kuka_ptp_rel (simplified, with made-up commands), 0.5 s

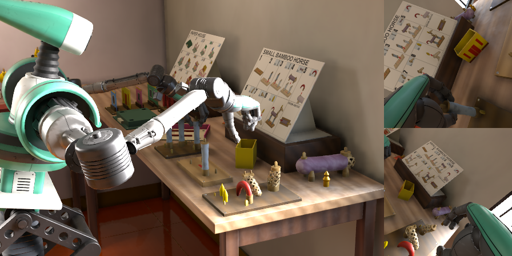R joints 61 87 -34 121 -90 46 -172, 533 -268 212, 30 16 -94, 83 44 34, 40, tips 15 19 124, 23 74 125, 6 75 125, -10 40 66, -21 39 59. L joints 68 61 -49 108 55 -61 5, 615 256 96, 26 20 -95, -84 54 -12, 17, tips 15 -30 124, 23 -62 125, 7 -62 125, -10 -40 66, -21 -39 59. Torso joints 164. Base. Camera -107 -1527 635, 35 89 -28, 93 -38 -3

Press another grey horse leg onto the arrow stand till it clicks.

R: PTP_REL {A1 -0.02, A2 0.11, A3 -0.01, A4 0.03, A5 0.09, A6 -0.09, A7 -0.04}
R: GRIP(40.3)
L: PTP_REL {A1 2.36, A2 -0.37, A3 1.15, A4 0.26, A5 1.82, A6 -3.10, A7 -0.59}
L: GRIP(0.5)
L: SET_thumb({thumb_x -0.6, thumb_y -3.6, thumb_z -1.5})
L: SET_index({index_x -0.2, index_y 1.1, index_z -1.0})
L: SET_middle({middle_x -0.2, middle_y 1.7, middle_z -1.2})
L: SET_ring({ring_x 0.1, ring_y 0.1, ring_z -4.5})
L: SET_little({little_x 1.1, little_y 0.0, little_z -4.3})
